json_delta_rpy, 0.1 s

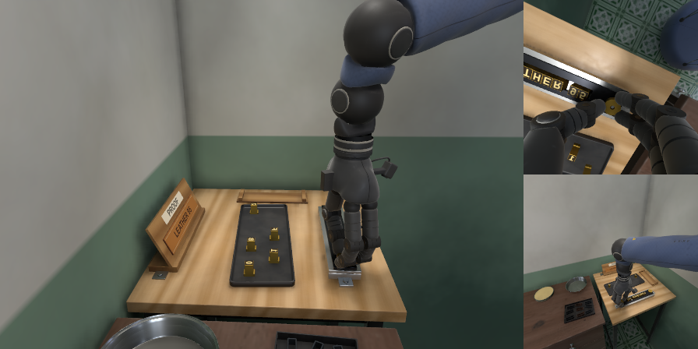R 747 -187 46, 0 1 -100, -80 60 0, 13, tips 0 -19 176, 15 15 178, -15 17 178. Base. Camera 529 341 406, 56 -75 -36, -80 -60 -1

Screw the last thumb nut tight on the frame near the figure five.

{"arm": {"position": {"x": -0.2, "y": -0.3, "z": 0.6}, "rotation": {"roll": 0.0, "pitch": 0.1, "yaw": -10.1}, "grip": 0.00}}
